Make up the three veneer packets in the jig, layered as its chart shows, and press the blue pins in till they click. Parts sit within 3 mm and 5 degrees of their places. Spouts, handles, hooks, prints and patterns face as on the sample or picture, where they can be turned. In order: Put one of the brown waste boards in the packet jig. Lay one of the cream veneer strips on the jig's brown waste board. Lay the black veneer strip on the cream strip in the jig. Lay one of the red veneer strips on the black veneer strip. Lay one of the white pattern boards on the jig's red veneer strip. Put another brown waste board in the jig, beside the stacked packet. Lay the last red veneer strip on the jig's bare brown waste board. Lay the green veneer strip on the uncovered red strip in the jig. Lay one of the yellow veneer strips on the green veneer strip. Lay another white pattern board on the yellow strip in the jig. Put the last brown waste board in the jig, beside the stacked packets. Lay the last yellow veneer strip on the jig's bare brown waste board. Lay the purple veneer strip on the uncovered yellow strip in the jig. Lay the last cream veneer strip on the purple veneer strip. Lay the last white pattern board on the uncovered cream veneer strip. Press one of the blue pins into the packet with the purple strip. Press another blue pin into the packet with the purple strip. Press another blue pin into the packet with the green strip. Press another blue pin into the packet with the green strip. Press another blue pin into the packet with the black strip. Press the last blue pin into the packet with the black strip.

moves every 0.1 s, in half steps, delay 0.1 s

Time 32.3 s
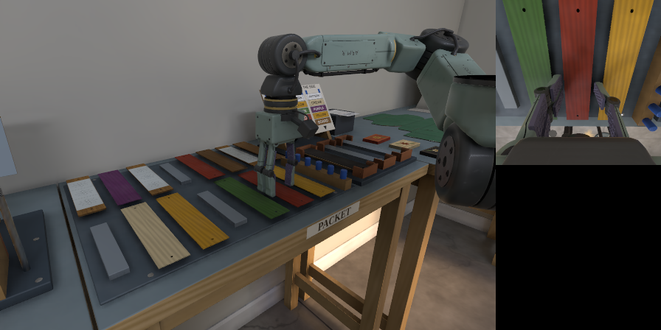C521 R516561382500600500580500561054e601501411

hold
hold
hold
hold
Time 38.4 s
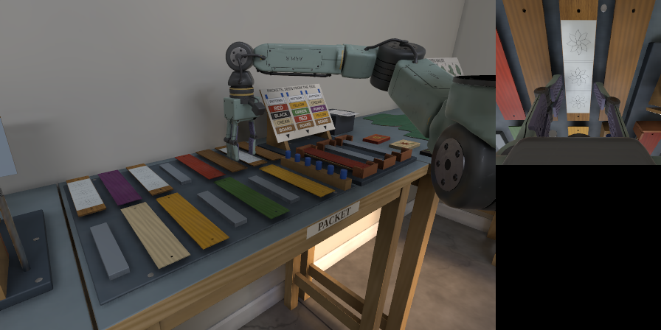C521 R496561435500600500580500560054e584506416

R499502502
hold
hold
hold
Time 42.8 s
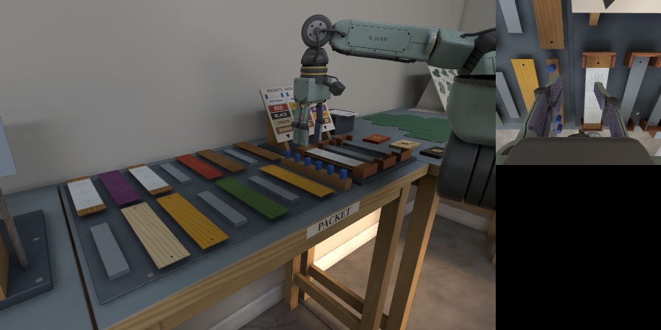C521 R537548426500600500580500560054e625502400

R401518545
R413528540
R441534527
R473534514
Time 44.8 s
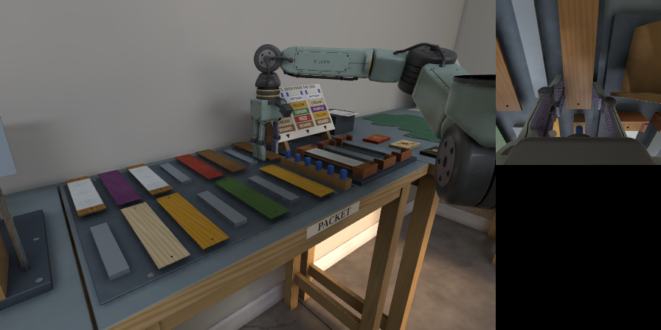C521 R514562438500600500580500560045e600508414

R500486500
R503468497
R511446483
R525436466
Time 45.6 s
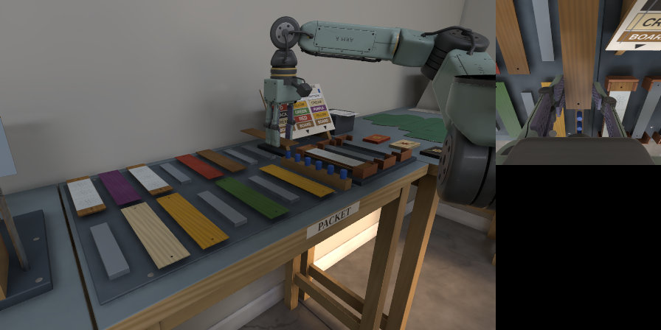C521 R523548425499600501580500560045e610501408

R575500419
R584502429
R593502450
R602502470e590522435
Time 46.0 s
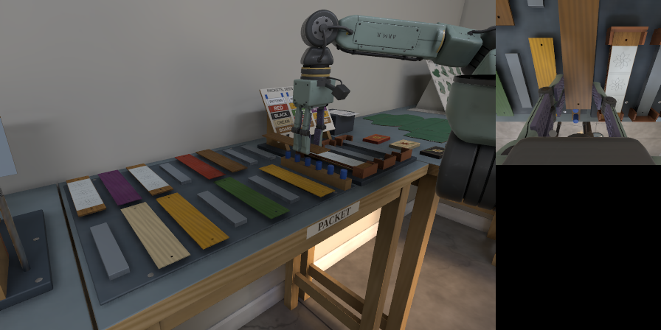C521 R540548409499600501580500560045e626501399

R608502498
R607502524
R598504545e561518436
R593508556e549498434
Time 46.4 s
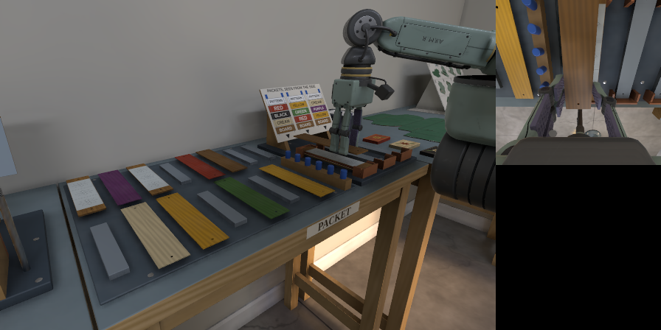C521 R561549410499600500580501560045e644508385

R589512558e538506448
R576516552e528520466
R555518540
R531518523
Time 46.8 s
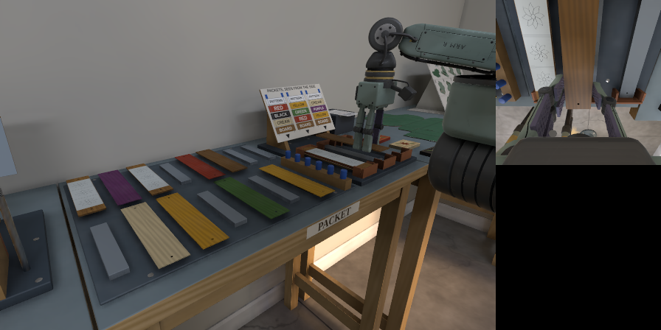C521 R579551421499600499580501560045e653510375

R512512510
R505506504
hold
hold
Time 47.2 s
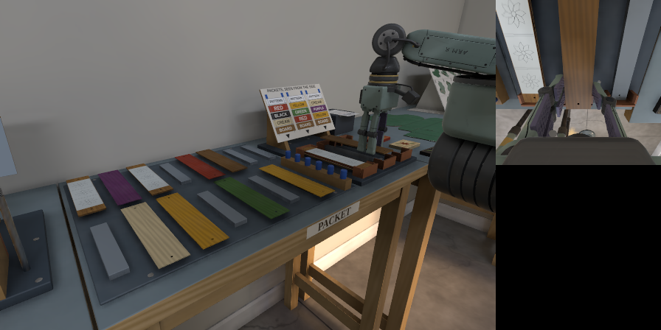C521 R581553423500600500580500560045e654512373

R500516500
R500530500
R500532500
R500524500
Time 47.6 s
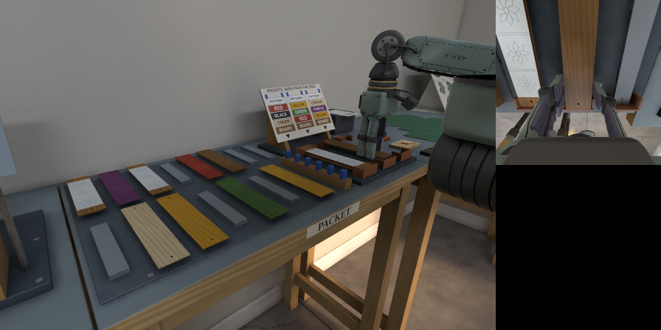C521 R582557423500600500580500560045e655514373

R500516500
R500510500500500500510
R500504500500500500508
hold
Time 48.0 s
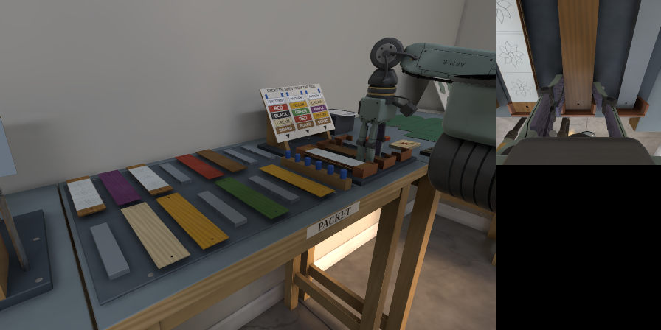C521 R582560423500600500580500560053e655516373

hold
hold
hold
R500484500
R496468499
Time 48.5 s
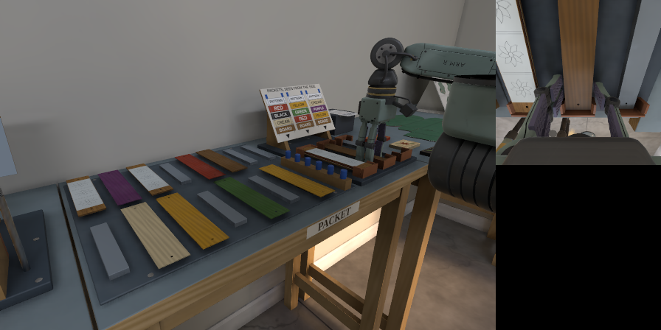C521 R581560423500600500580500560053e655516373

R477448499
R453440497
R424458494
R401484494e443462559
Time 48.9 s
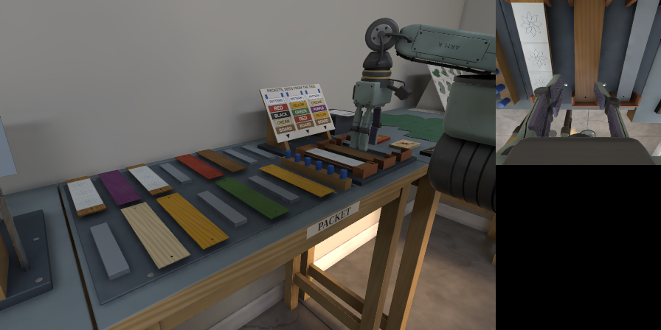C521 R575549422500600500580500560053e652510377

R387498492e431464568
R387500492e427470567
R388500491e422472563
R390500492
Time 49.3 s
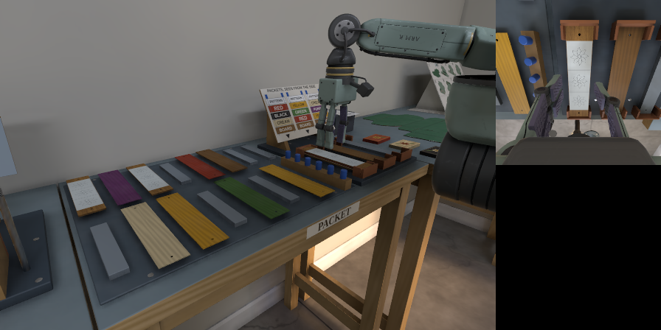C521 R549548421500600500580500560053e634501393

R387500492
R387500492
R388500491
R390500492e400514552
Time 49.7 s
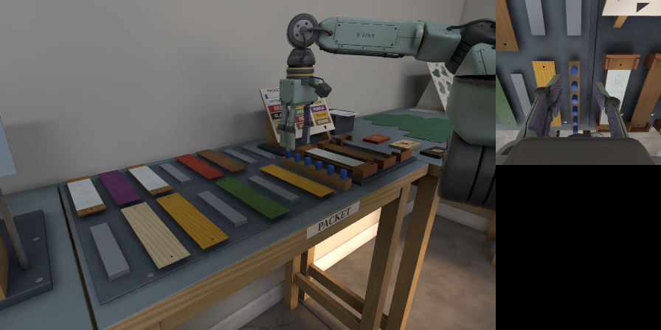C521 R528548419500600500580500560053e619498402

R387502492e395522548
R389504494
R387502492
R390502492
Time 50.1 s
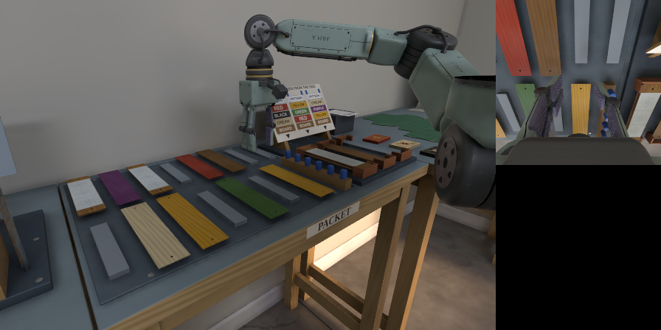C521 R504549417501600500580500560053e596500412

R390506492
R390512492
R399518494
R409522495
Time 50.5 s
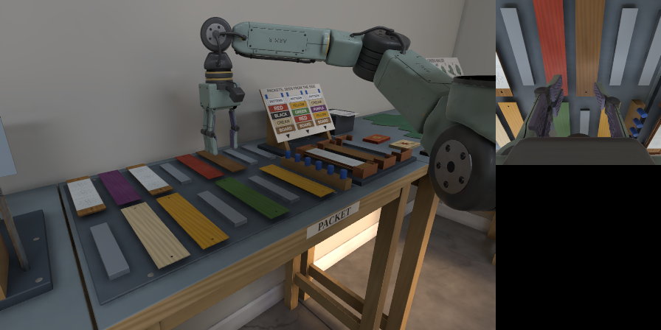C521 R481550415500600500580500560053e573500414

R437526497
R464528499
R489518501
hold
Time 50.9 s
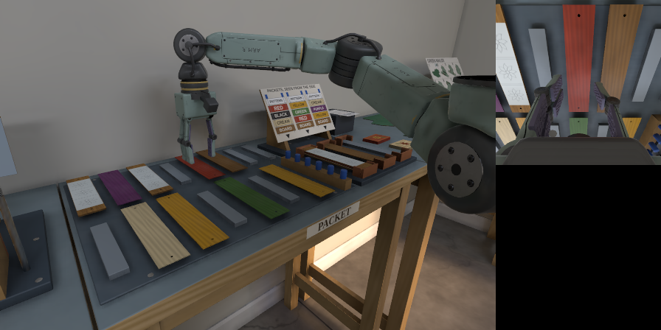C521 R469556415500600500580500560053e559503413

hold
hold
R502518501
R503532500
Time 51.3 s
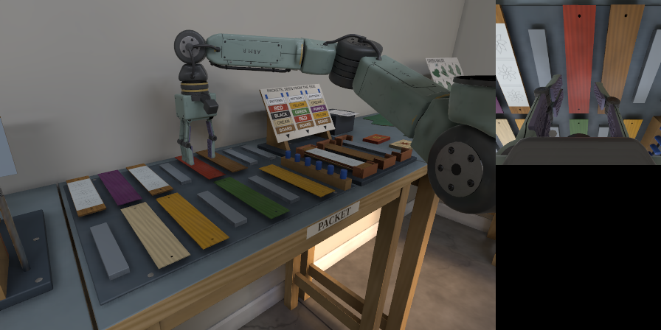C521 R469556415500600500580500560053e560504413

R503532500
R500518500500498500486
hold
R499502502500500500500
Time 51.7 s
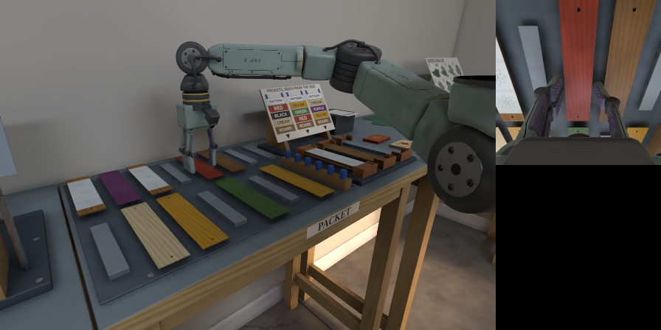C521 R470561415500600500580500561052e560506414

hold
hold
hold
hold
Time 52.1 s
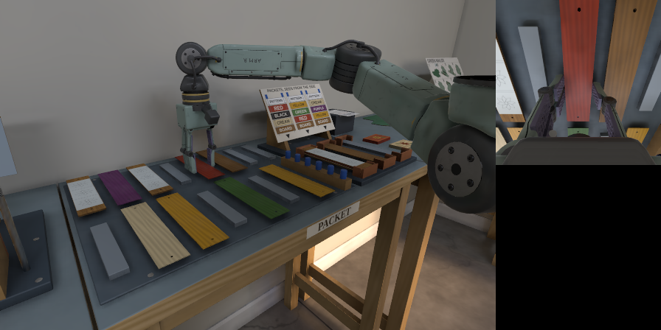C521 R470561415500600500580500560045e560506414

hold
R503484500
R511468499
R538454498
R568450496
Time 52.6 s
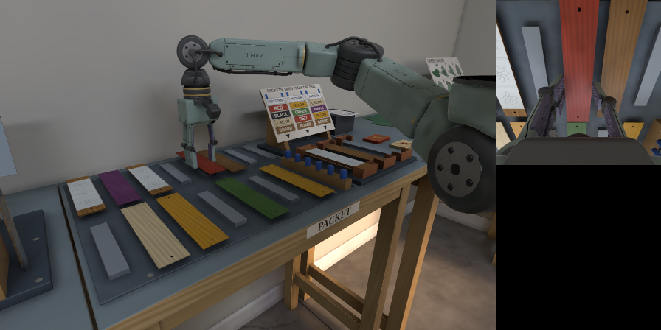C521 R471557415500600500580500560045e561505414

R593458497
R609472494e606478497
R614484493e611484491
R619490494e615492486
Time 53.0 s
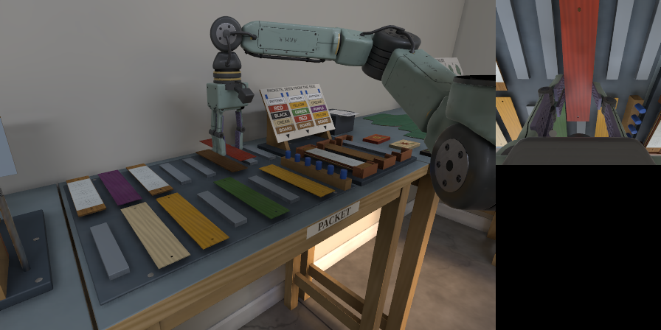C521 R491549414499600501580500560045e579500414

R620494496
R619498497
R617500503
R617500509
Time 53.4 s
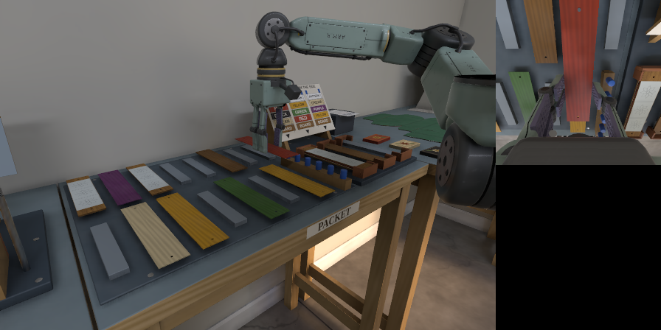C521 R516548413499600501580500560045e603499410

R618500514
R618502520e602522449
R613502526e590524447
R614502535e584528445
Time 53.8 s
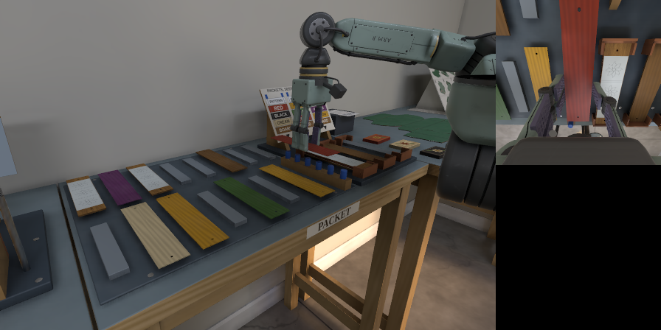C521 R540548416499600500580500560045e625504401

R613504539e576532446
R608506542e565510440
R602512543e555494437
R591514541e543500448
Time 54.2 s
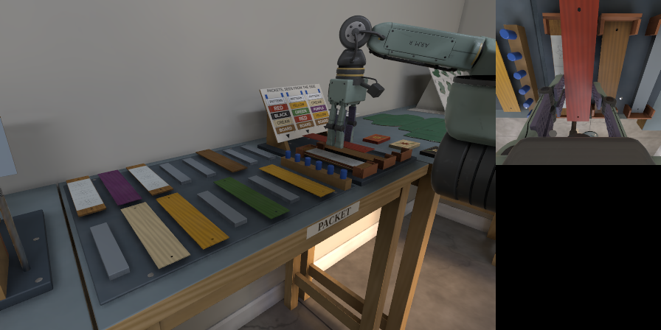C521 R564549424499600500580501560045e642509389

R567518529
R542520519
R515514507
hold
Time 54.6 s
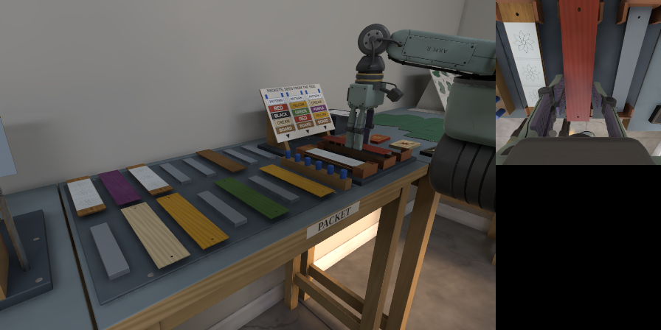C521 R576553430500600500580500560045e649511381

R500500500
hold
R500502500
R498512499
R498522499500498500500
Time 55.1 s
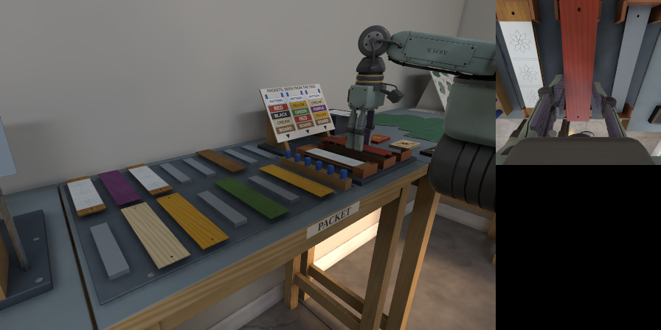C521 R576553430500600500580500560045e649511381

R500522500
R500516500
R500510500
R500508500500500500510
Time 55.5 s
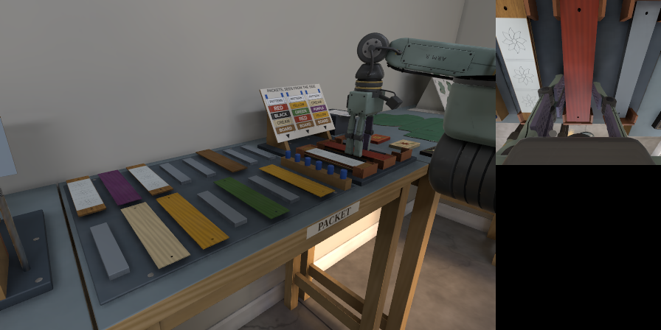C521 R576557430500600500579500561046e650513381

R500506500502500501508
hold
R500500500500500500500
hold
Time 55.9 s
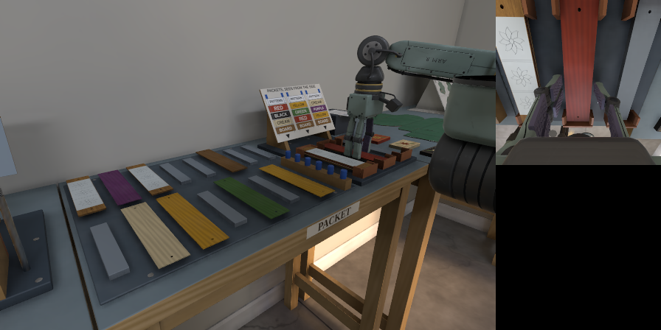C521 R576559430500600500579500561054e650514381

hold
R497484497
R489470491
R466464475
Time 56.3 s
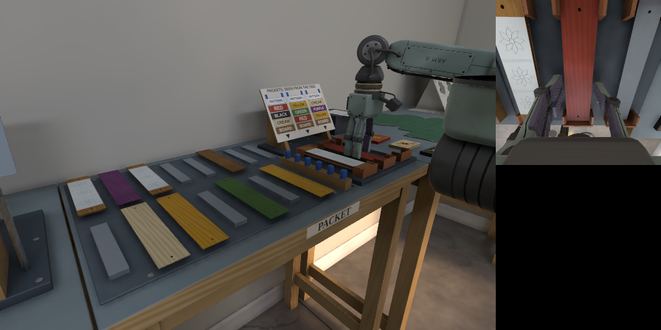C521 R576557430500600500579500561054e650514381

R443464456
R425470440e468460523
R417480434e461460528
R411490432e456464534
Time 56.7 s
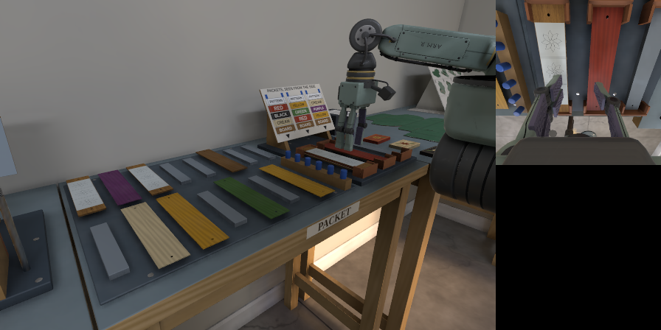C521 R565550421500600500579500561054e646507384

R411494432e451468537
R408496429e441464540
R411498429e434470542
R411500429e424494557
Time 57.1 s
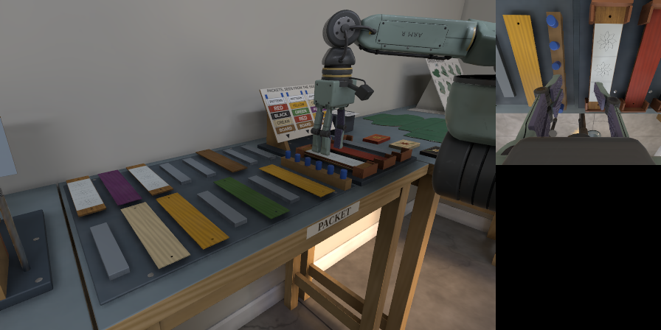C521 R544548405500600501579499561054e631497394

R411502432e416502561
R410502431e402512565
R409504428e397500552
R409508428e391502547
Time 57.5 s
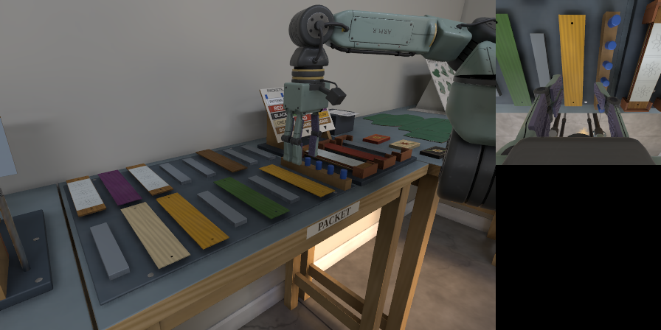C521 R528549392500600500579499561054e617498403

R411510432e384502539
R417516437e389506530
R428524443e393526529
R451526462e428530521
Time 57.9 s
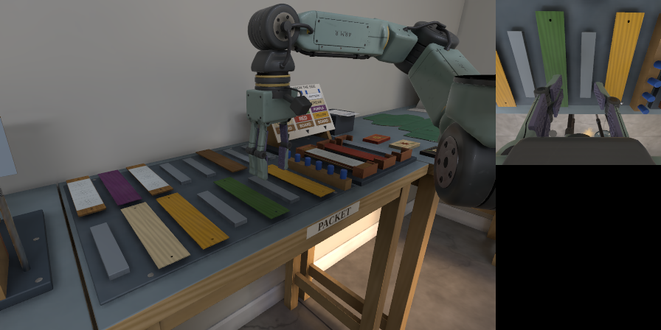C521 R510551378501600500579499561054e593498412

R473526480e464520512
R489518491e489506504
R497506497e499504502
hold
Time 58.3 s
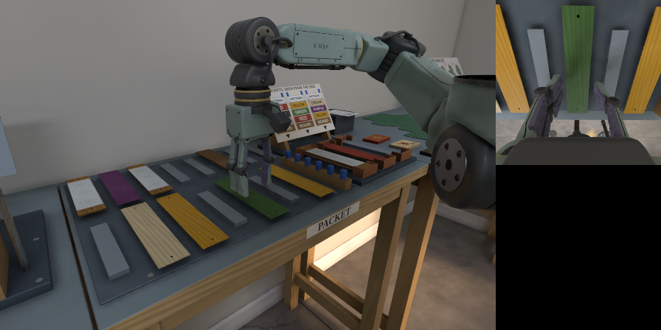C521 R502556372500600500579500561054e582502415

hold
R501516498
R501532498500502500500
R501530498
